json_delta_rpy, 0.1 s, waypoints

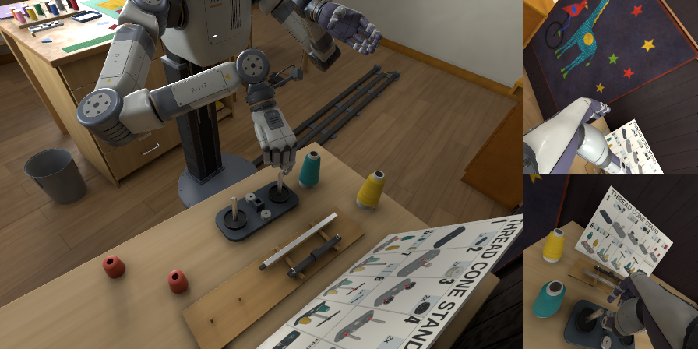R 565 -258 128, 8 -1 -100, 92 -38 8, 12, tips 15 28 125, 15 67 126, 6 43 76, -10 40 66, -21 39 60. L 544 23 348, 62 -78 -2, -76 -61 22, 96, tips 15 12 123, 21 -106 124, 4 -106 125, -13 -107 122, -28 -104 102. Base. Camera 837 -660 601, -44 53 -73, 76 65 2

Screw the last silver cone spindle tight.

{"right": {"position": {"x": 0.0, "y": 0.0, "z": -0.1}, "grip": 0.35, "thumb": {"thumb_x": 0.1, "thumb_y": -16.6, "thumb_z": 1.5}, "index": {"index_x": -1.0, "index_y": 18.9, "index_z": 1.3}, "middle": {"middle_x": -1.0, "middle_y": 7.2, "middle_z": 23.4}, "ring": {"ring_x": -0.2, "ring_y": 0.0, "ring_z": -0.7}, "little": {"little_x": 0.3, "little_y": 0.0, "little_z": 0.1}}, "left": {"position": {"x": 0.0, "y": -0.1, "z": 0.0}}, "base": {"forward": -0.1, "left": 0.7, "turn_left": 0.0}}
